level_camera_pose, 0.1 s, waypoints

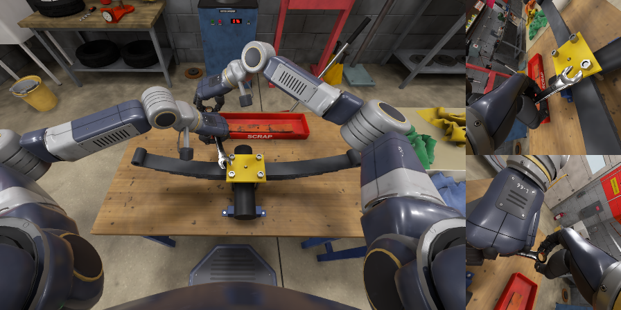R -81 406 457, -15 96 22, -99 -15 -5, 20, tips 16 27 124, 24 64 126, 6 62 125, -10 43 56, -22 41 51. L -55 457 358, -7 97 24, -96 0 -29, 0, tips 17 -40 106, 19 -51 108, 7 -45 63, -10 -43 56, -22 -42 51. Base. Head 0 56. Camera 644, 0 83 56, 100 0 0
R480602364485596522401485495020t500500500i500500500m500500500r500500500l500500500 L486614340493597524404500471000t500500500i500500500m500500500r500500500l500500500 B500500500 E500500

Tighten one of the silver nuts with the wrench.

R480602364485596522401485496006t501508499i499493498m500499500l501499501 L486614340493597525404500472000t501494497i501505497l500501502 B500500499 E498499
